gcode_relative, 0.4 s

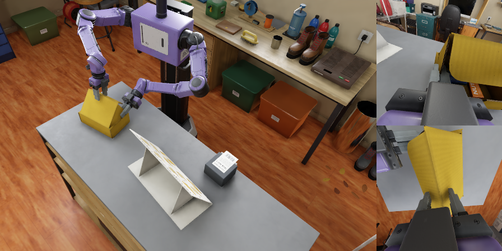R 573 -31 993, 11 0 -99, 99 -1 11, 46. L 570 94 919, 96 -1 -29, -1 -100 -1, 6. Base. Camera 1330 909 2065, -59 -31 -75, -52 85 6

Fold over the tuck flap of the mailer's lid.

T1 G91 G1 X3.4 Y0.1 Z-2.3 A0.0 B-13.6 C0.0 S34.2
T2 G91 G1 X0.0 Y0.0 Z0.0 A0.0 B0.0 C0.0 S3.4
